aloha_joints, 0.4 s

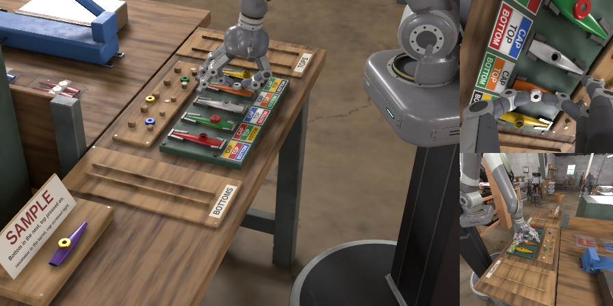R joints 32 26 -13 128 26 24 -68, 406 -289 27, 17 -3 -99, 97 -17 17, 18, tips 0 -22 157, 30 95 176, 0 19 159, -30 94 176. Torso joints 793. Base. Camera 790 1212 976, -19 -78 -60, -97 23 1
[0.550, 0.447, -0.225, 2.240, 0.447, 0.428, -1.195, 0.12, 0.000, -0.022, 0.157, 0.030, 0.095, 0.176, 0.000, 0.019, 0.159, -0.030, 0.094, 0.176, 0.793, 0.000, 0.000, 0.000]

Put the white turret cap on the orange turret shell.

[0.164, 0.508, -0.565, 2.253, 0.564, 0.409, -0.429, 0.02, 0.000, -0.017, 0.155, 0.030, 0.094, 0.176, 0.000, 0.009, 0.156, -0.030, 0.095, 0.176, 0.793, 0.000, 0.000, -0.001]
